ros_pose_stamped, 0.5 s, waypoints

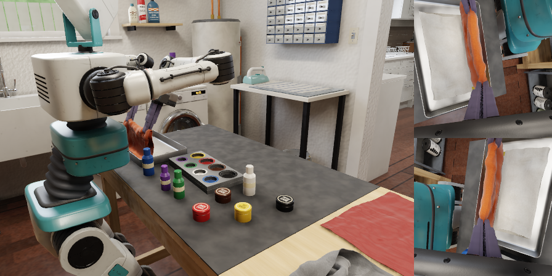R 270 53 118, -41 12 -90, 91 -5 -42, 2. L 279 231 123, -42 -12 -90, -91 4 42, 2. Base. Camera -216 -977 448, 57 76 -31, 79 -61 -3
right_pose: {position: {x: 0.2702, y: 0.0527, z: 0.1181}, orientation: {x: -0.715, y: -0.664, z: 0.110, w: 0.189}}
right_gripper: {position: 0.0020}
left_pose: {position: {x: 0.2786, y: 0.2308, z: 0.1233}, orientation: {x: 0.683, y: -0.695, z: -0.109, w: 0.197}}
left_gripper: {position: 0.0024}
base: {forward: 0.0000, left: 0.0000, turn_left: 0.000}

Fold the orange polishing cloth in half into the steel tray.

right_pose: {position: {x: 0.2928, y: 0.0506, z: 0.1075}, orientation: {x: -0.713, y: -0.662, z: 0.116, w: 0.198}}
right_gripper: {position: 0.0000}
left_pose: {position: {x: 0.3014, y: 0.2299, z: 0.1108}, orientation: {x: 0.680, y: -0.693, z: -0.118, w: 0.208}}
left_gripper: {position: 0.0053}
base: {forward: 0.0003, left: -0.0001, turn_left: 0.000}
